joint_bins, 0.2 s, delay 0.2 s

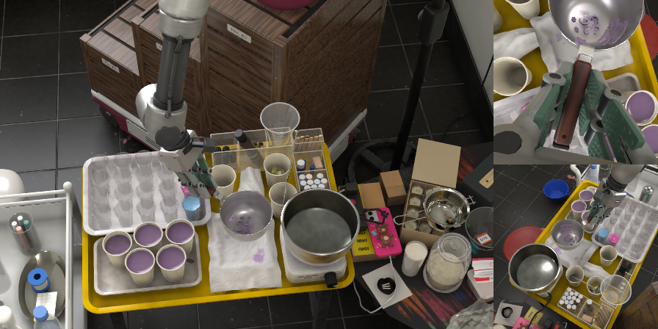R joints 80 55 102 47 32 47, 398 -572 682, 38 7 -92, 18 -98 0, 18. Camera 1118 -1326 2236, -36 45 -82, 79 62 0

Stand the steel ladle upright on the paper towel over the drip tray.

129 139 122 135 125 119 0
